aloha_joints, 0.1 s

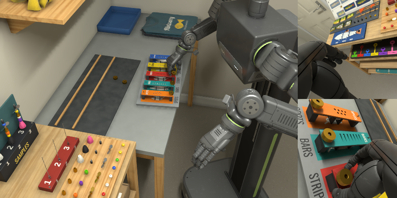R joints -66 36 29 122 64 -33 -29, 205 -392 885, -3 0 -100, 96 26 -2, 22, tips 13 15 104, 13 63 105, 5 36 61, -8 34 52, -18 32 49. L joints 116 104 -101 136 -109 77 -137, 380 389 1194, 0 0 -100, -99 -17 0, 81, tips 13 10 103, 18 -89 104, 3 -90 105, -11 -90 102, -24 -88 86. Torso joints 861. Base. Camera 698 927 1963, -19 -72 -67, -96 27 -2
[2.030, 1.815, -1.768, 2.372, -1.902, 1.344, -2.395, 1.00, 0.013, 0.010, 0.103, 0.018, -0.089, 0.104, 0.003, -0.090, 0.105, -0.011, -0.090, 0.102, -0.024, -0.088, 0.086, -1.153, 0.633, 0.506, 2.128, 1.112, -0.574, -0.502, 0.27, 0.013, 0.015, 0.104, 0.013, 0.063, 0.105, 0.005, 0.036, 0.061, -0.008, 0.034, 0.052, -0.018, 0.032, 0.049, 0.861, 0.000, 0.000, 0.000]

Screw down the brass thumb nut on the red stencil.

[2.030, 1.814, -1.767, 2.372, -1.902, 1.345, -2.394, 1.00, 0.013, 0.010, 0.103, 0.018, -0.089, 0.104, 0.003, -0.090, 0.105, -0.011, -0.090, 0.102, -0.024, -0.088, 0.086, -1.055, 0.743, 0.535, 1.984, 1.581, -0.876, -1.276, 0.28, 0.013, 0.015, 0.104, 0.013, 0.063, 0.105, 0.005, 0.037, 0.061, -0.008, 0.034, 0.054, -0.017, 0.033, 0.049, 0.861, 0.000, 0.000, 0.000]
